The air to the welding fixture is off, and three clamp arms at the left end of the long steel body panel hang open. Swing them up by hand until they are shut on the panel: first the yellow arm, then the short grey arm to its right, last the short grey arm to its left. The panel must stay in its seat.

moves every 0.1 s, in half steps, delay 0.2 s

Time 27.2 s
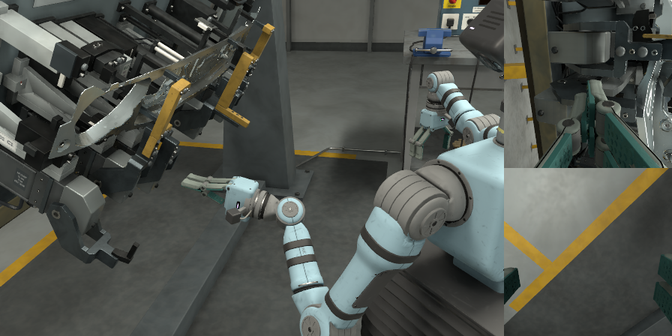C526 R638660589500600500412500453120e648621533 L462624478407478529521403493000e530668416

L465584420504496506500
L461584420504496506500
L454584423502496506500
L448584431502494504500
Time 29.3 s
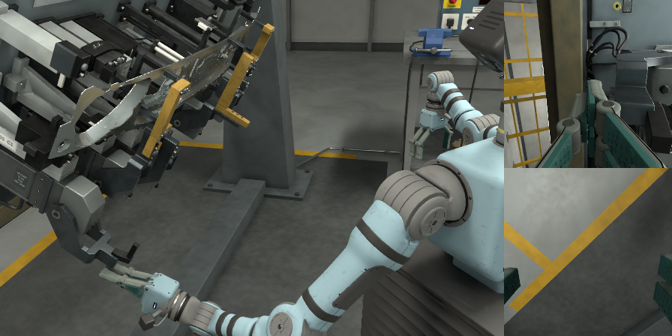C526 R638659589500600500412500453120e648621533 L418659451411462526536407489000e514657403

L510490497
L508490496
L510490497
L512488495
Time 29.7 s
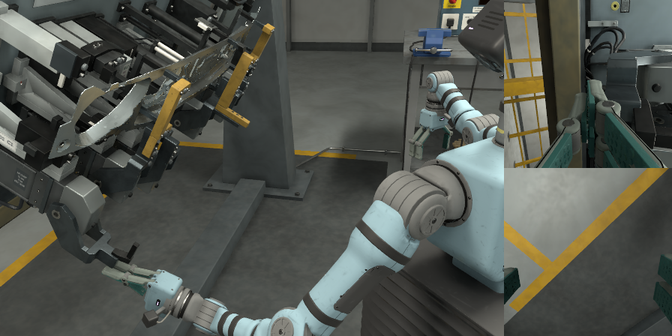C526 R638660589500600500412500453120e648621533 L420657451411463526535407489000e515657399

L516486495
L518484493502498502500
L520482493
L523478491
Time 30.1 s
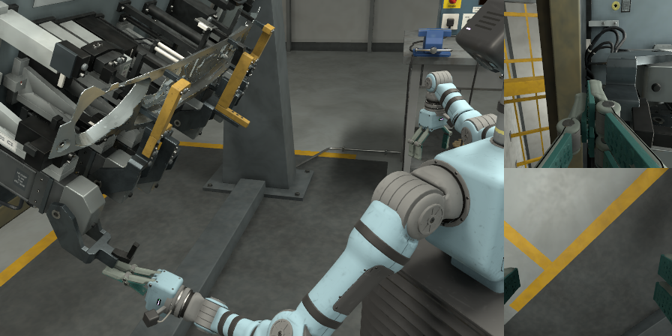C526 R637660589500600500412500453120e648621533 L421657451410464526534407489000e515657397

L527476492504498504500
L527474492
L527474492504496506500
L527472492
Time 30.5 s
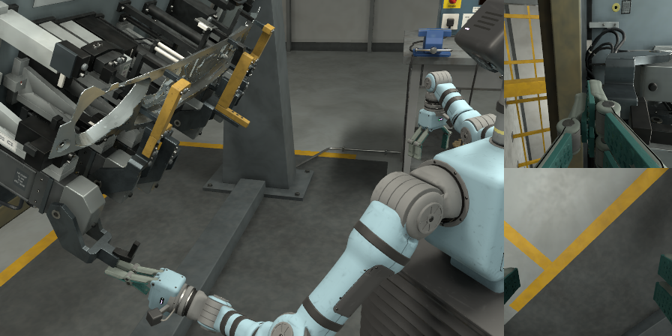C526 R637660589501600500412500453120e648621533 L422656450409466525533406490000e515656395

L529472490502496506500
L529470490502498504500
L529470490504498504500
L527468492504496506500
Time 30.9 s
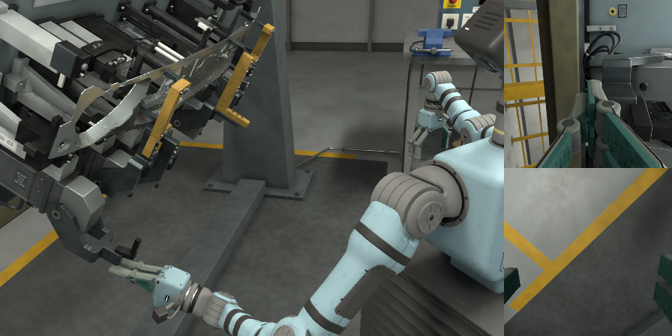C526 R637660589501600500412500453120e648621533 L425655450409466522532406490000e516656393

L527468492
L527468492
L527468492504498506500
L525466491504496506500
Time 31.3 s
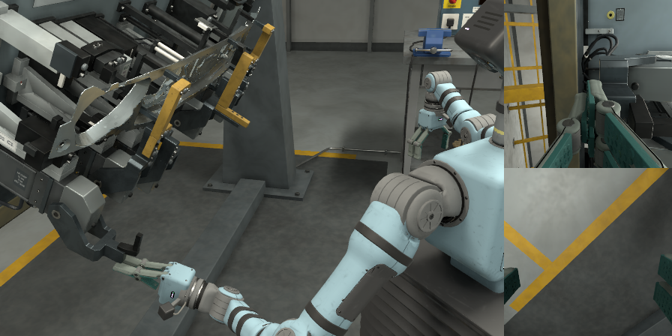C526 R637660589501600500412500453120e648621533 L428653449408467521531405490000e516655390

L525466491
L525466491504496508500
L525466491504496508500
L523464491504496506500
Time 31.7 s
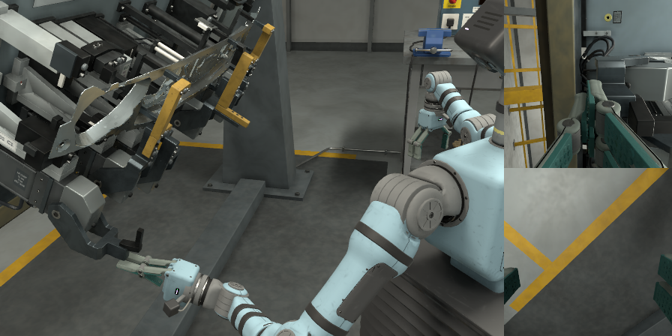C526 R637660589501600500412500453120e648621533 L430651448407468519530405490000e516654388

L523464491
L523464491504496508500
L522464493504496508500
L520462493504496508500
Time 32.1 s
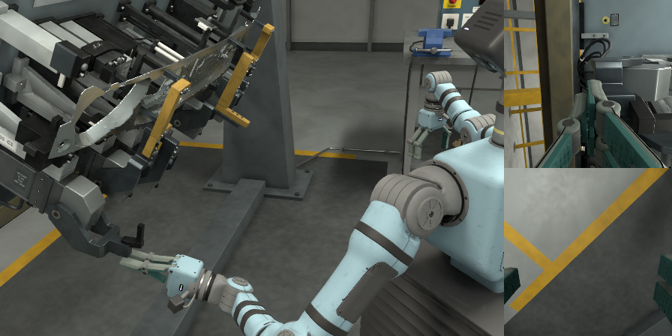C526 R637660589501600500412500453120e648621533 L432649448406469518529405490000e516653386

L520462493504496508500
L520462493504496508500
L520462493
L518460493504496508500
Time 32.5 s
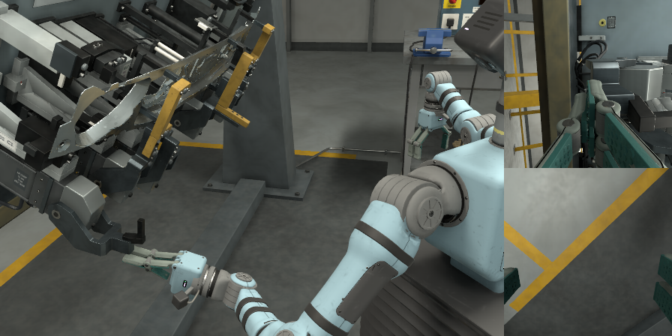C526 R637660589501600500412500453120e648621533 L434646447406470516529405491000e515652385

L518460493
L518460493504496508500
L516460493
L516460493504496508500
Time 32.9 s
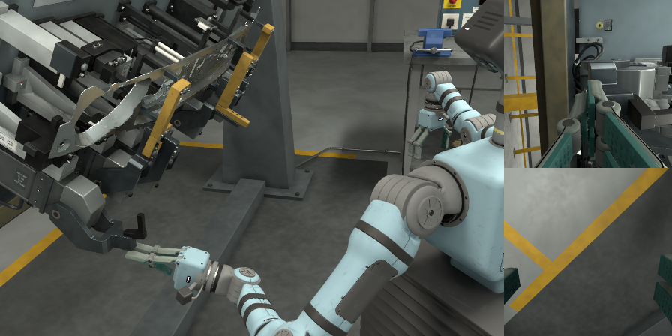C526 R637660589501600500412500453120e648621533 L436644447406470514529405491000e515651384

L516458493504496508500
L514458493504496508500
L514458495504496508500
L514458495
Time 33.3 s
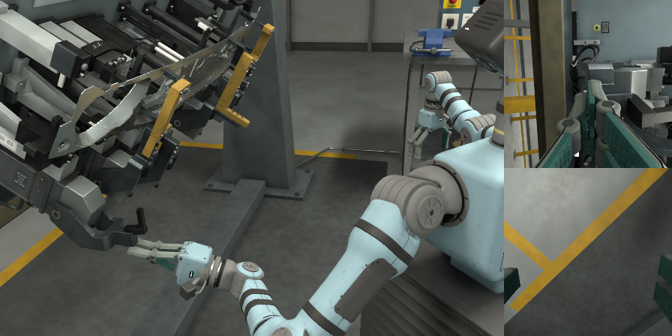C526 R637660589501600500412500453120e648621533 L437641446405471513528404491000e514649383

L512460495504496508500
L506496498500500502500
hold
hold
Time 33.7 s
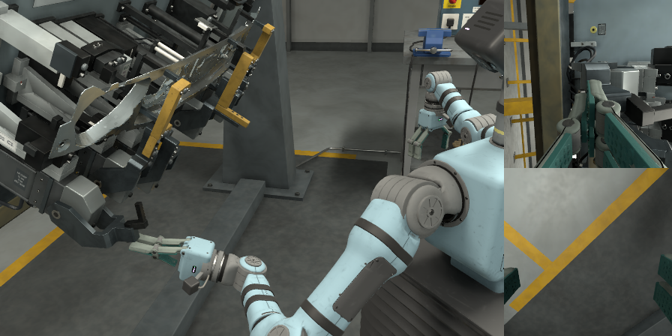C526 R637660589501600500412500453120e648621533 L439638446405472511528404492000e513648382

hold
L498500498
L498496496502498502500
L496490496504498504500
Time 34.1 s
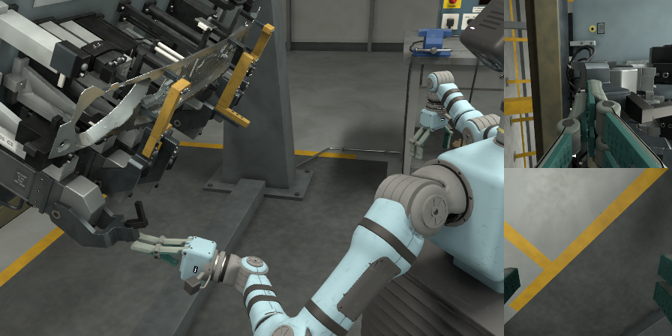C526 R638660589500600500412500453120e648621533 L439638446405471512528404492000e513648382

L496484496506498506500
L496480496504498506500
L498478496
L500476496
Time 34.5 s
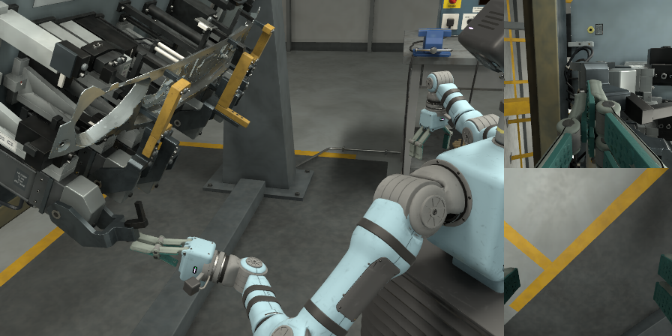C526 R638660589500600500412500453120e648621533 L439638446405469511530405490000e513649383

L502474494
L504470494
L504466494504498504500
L506462494504496504500
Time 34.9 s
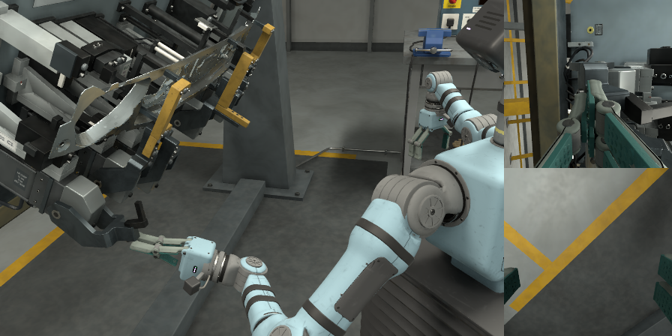C526 R637660589500600500412500453120e648621533 L439638446405470511529405491000e513648382

L506460494
L504460494504496506500
L504462494
L504460494504496506500
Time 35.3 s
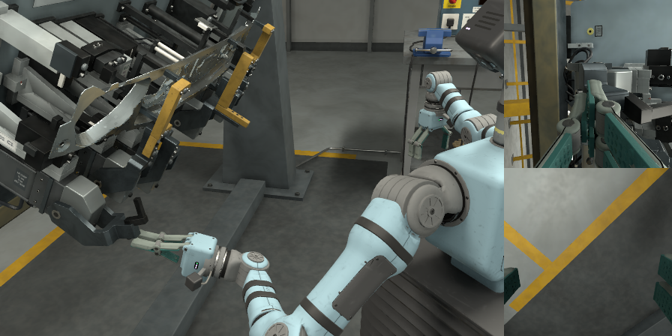C526 R637660589500600500412500453120e648621533 L440636446405471510528404491000e512646382

L504462494
L502462494504496506500
L506498496500500502500
L504502498
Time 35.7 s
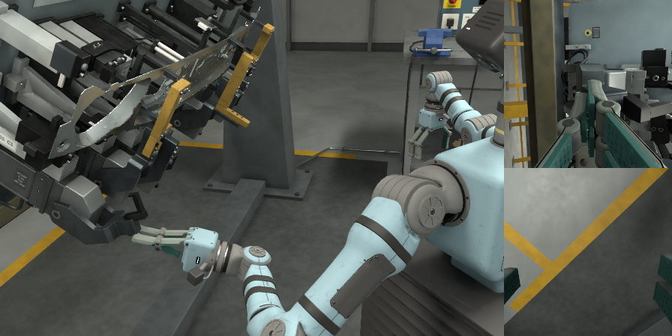C526 R637660589500600500412500453120e648621533 L441633445404472509527404491000e510645382

hold
L498496498
R498498500 L498498498502500500500
L494500498
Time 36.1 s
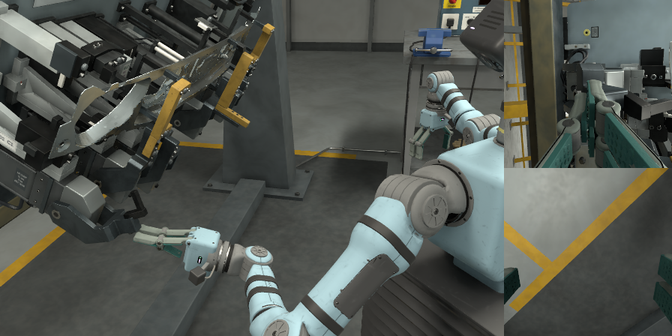C526 R638660589500600500412500453120e648621533 L442633445405472509528404492000e511645381

L484500499504498504500
L480498499
L488492497504498502500
R500498498 L496486496502498500500
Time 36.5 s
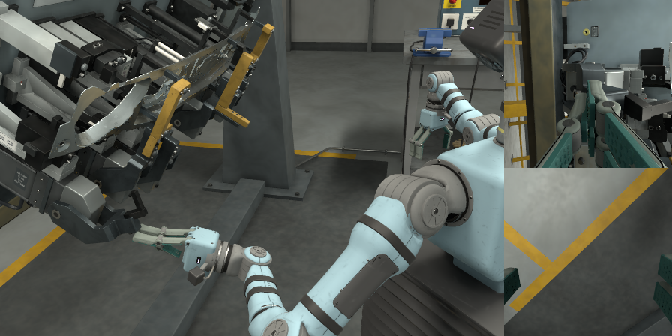C526 R638660589500600500412500453120e648621533 L441633445405470509529405491000e511646382

L500484494
L502480494
R502498498 L504478494
L504476494
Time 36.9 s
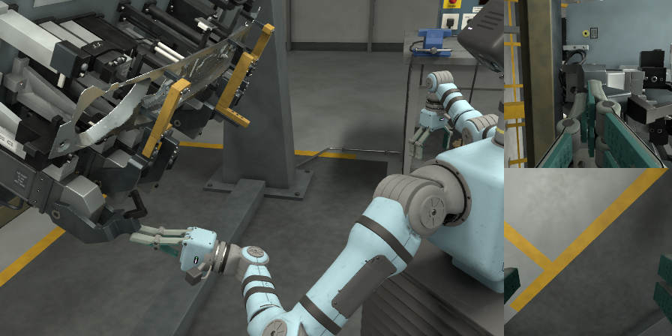C526 R638660589500600500412500453120e648621533 L440633446405471508529405491000e511645382

L506472494
L506468494
L508466494504498506500
L508464494
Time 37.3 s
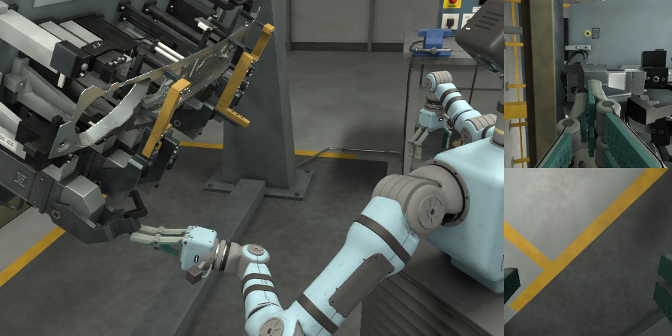C526 R637660590500600500412500453120e648621533 L440632445404472508527404491000e510644382

L506462494504496506500
L506462494
L506462494
L504462494504498508500
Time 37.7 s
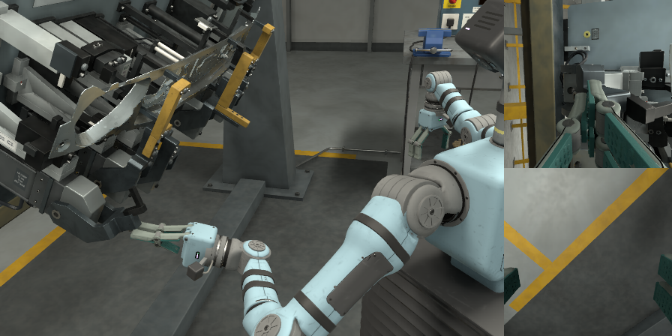C526 R637660589500600500412500453120e648621533 L441631445404474507526404492000e509642382

L504462494
L504462494506496508500
L502462494
L502462494
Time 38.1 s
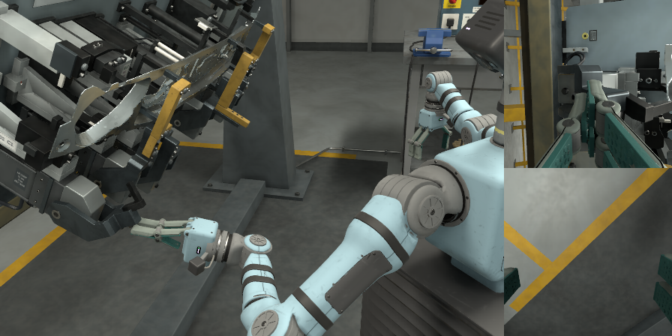C526 R637660589500600500412500453120e648621533 L441628445404474507525404492000e507640382

L506496496500500500500
hold
hold
hold
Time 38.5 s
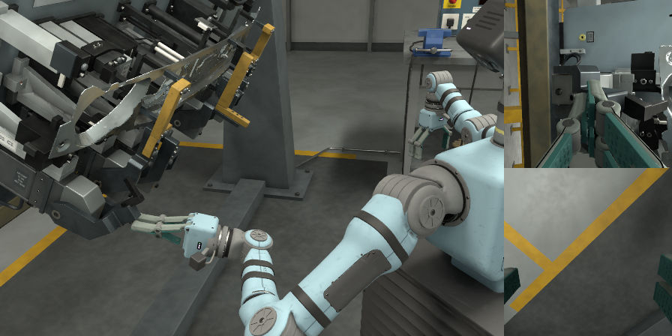C526 R637660589500600500412500453120e648621533 L442626445403475506525403492000e506640382

R498500500 L498500500
R502500500 L498498502502500502500
L498494502502500504500
L494490502502500508500
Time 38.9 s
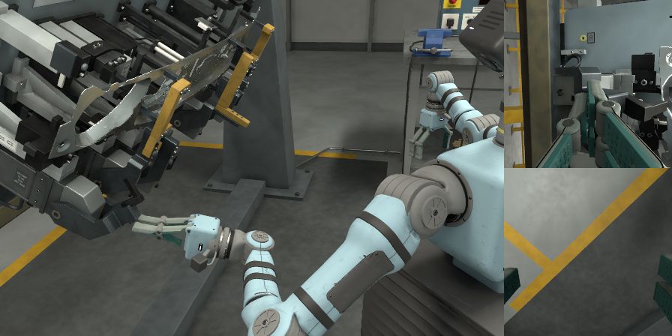C526 R638659589500600500412500453120e648621533 L442626445403475505525404492000e507640382

R498498500 L494488500
L496486500
L498482500
R502500500 L498480500
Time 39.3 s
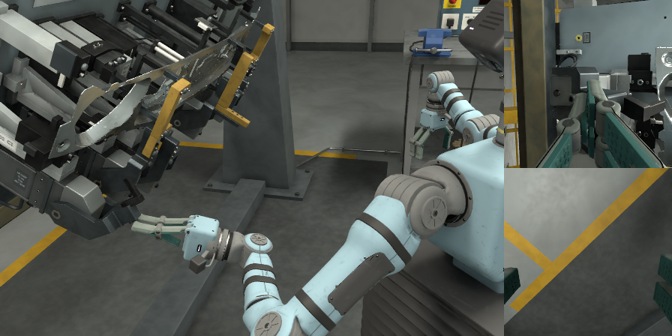C526 R638659589500600500412500453120e648621533 L442626445404471505528405491000e508642383

L500478500
L500474502
L500472500
L500470498504498506500
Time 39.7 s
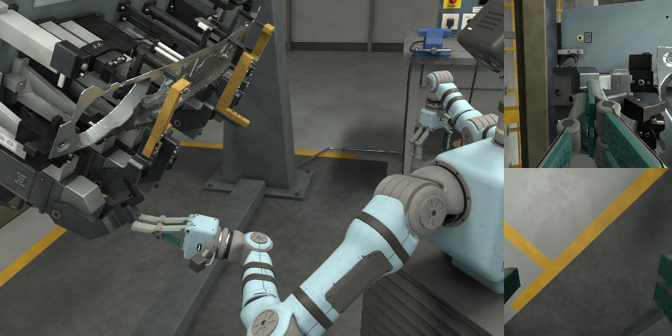C526 R638659589500600500412500453120e648621533 L442626445404473505527404491000e507640382

L500470498
L500468498
L500468498502498504500
L500468498
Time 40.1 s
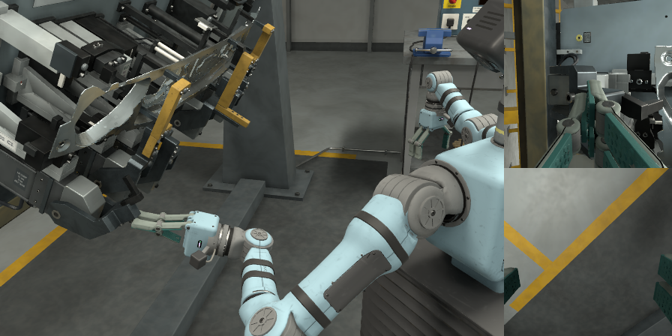C526 R637659589500600500412500453120e648621533 L442624445404473505527404491000e506640383

L504498498502500502500
hold
L504502496
hold
